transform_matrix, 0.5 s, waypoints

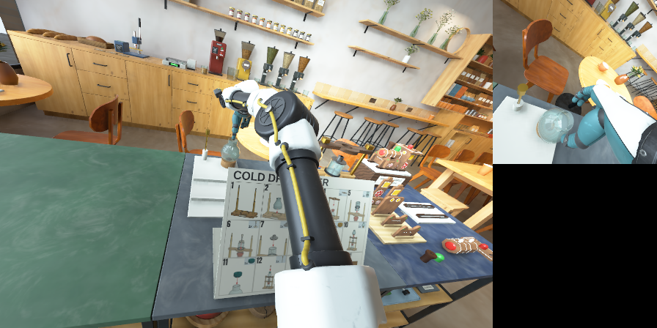R 579 -710 937, 0 0 -100, 53 -85 0, 69, tips 15 5 124, 24 89 125, 6 89 125, -9 40 66, -21 39 59. Base. Head -57 23. Camera 180 -83 1239, 37 -77 -51, -81 -54 23
matrix: 0.845 0.534 -0.003 0.579 0.534 -0.845 0.002 -0.710 -0.001 -0.004 -1.000 0.937; gripper: 0.069; thumb: 0.015 0.005 0.124; index: 0.024 0.089 0.125; middle: 0.006 0.089 0.125; ring: -0.009 0.040 0.066; little: -0.021 0.039 0.059
base: 0.000 0.000 0.000
head: -1.000 0.398

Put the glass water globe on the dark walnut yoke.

matrix: 0.845 0.535 -0.006 0.578 0.535 -0.845 0.005 -0.710 -0.002 -0.007 -1.000 0.900; gripper: 0.037; thumb: 0.015 0.022 0.124; index: 0.024 0.070 0.125; middle: 0.006 0.071 0.125; ring: -0.010 0.040 0.066
head: -0.998 0.399
